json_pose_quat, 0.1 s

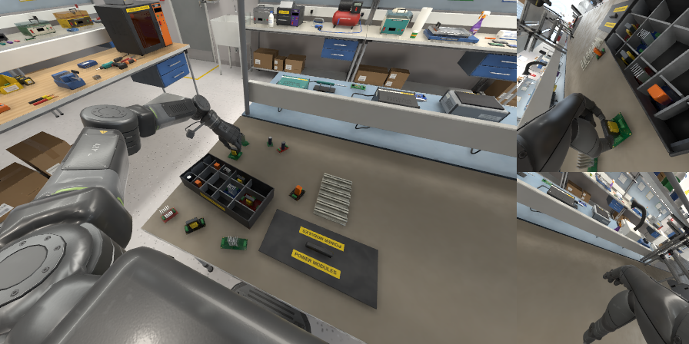R 381 -423 1173, 0 0 -100, 88 -48 0, 96, tips 15 -12 123, 21 106 124, 4 106 125, -13 107 122, -28 104 102. L 557 366 897, 26 -3 -97, 3 100 -2, 18, tips 15 -24 124, 15 -70 125, 7 -44 72, -10 -41 65, -21 -39 59. Base. Head 23 49. Camera 71 31 1420, 59 26 -76, 40 -92 -1
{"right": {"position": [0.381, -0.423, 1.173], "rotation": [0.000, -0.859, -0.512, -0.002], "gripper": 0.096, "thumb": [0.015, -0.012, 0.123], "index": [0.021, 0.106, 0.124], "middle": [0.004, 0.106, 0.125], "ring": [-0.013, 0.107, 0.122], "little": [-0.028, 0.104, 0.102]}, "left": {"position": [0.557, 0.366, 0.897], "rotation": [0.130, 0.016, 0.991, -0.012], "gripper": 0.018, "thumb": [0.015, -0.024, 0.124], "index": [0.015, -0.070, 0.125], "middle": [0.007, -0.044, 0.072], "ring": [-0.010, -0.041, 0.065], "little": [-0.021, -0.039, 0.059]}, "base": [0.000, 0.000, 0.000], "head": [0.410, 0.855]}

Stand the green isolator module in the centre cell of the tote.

{"right": {"position": [0.382, -0.423, 1.173]}, "left": {"position": [0.557, 0.365, 0.919], "gripper": 0.003, "thumb": [0.016, -0.037, 0.122], "index": [0.017, -0.057, 0.122], "middle": [0.007, -0.044, 0.069], "ring": [-0.010, -0.040, 0.062], "little": [-0.020, -0.039, 0.056]}}
